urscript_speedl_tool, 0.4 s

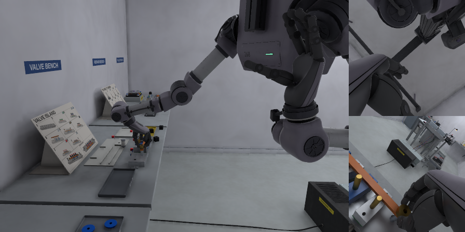R -164 457 1212, 0 100 0, 98 0 22, 18, tips 15 30 124, 22 64 125, 5 62 125, -12 43 56, -28 40 51. L 187 -28 506, -78 -62 -3, -62 78 -3, 96, tips 15 12 123, 26 -105 124, 5 -106 125, -16 -106 122, -40 -102 103. Base. Camera 545, 0 24 97, 100 -1 0

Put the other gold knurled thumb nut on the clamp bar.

speedl(in_tool([0.000, 0.000, 0.007, 0.00, 0.00, -0.22]), a=5) # right
rq_move(200) # right
set_thumb([-0.006, -0.048, 0.015]) # right
set_index([0.001, 0.023, 0.006]) # right
set_middle([0.000, 0.027, 0.011]) # right
set_ring([0.000, 0.000, 0.000]) # right
set_little([0.000, 0.000, 0.000]) # right
speedl(in_tool([0.000, 0.000, 0.000, 0.00, 0.00, 0.00]), a=5) # left
rq_move(0) # left
set_thumb([0.000, 0.000, 0.000]) # left
set_index([0.000, 0.000, 0.000]) # left
set_middle([0.000, 0.000, 0.000]) # left
set_ring([0.000, 0.000, 0.000]) # left
set_little([0.000, 0.000, 0.000]) # left
set_base([0.000, 0.000, 0.000])
